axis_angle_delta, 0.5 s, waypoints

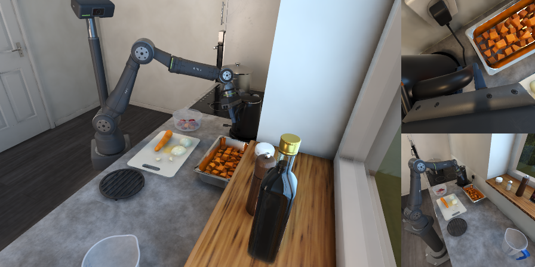R 293 612 149, 39 16 -90, 48 -88 5, 23. Camera 1268 35 715, -80 32 -51, 35 94 3

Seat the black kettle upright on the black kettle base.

position: 0.0 0.1 -1.2; rotation: 0.86 0.51 -0.01 2.0; gripper: 0.0
